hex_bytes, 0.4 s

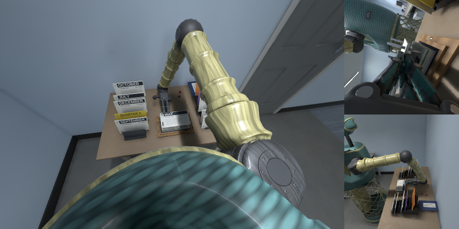R -40 652 495, 16 6 -99, -1 100 6, 4. Base. Head -30 54. Camera 1476, 0 81 59, 100 0 0

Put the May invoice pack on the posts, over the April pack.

7F889080C800800800FFF800800800800800
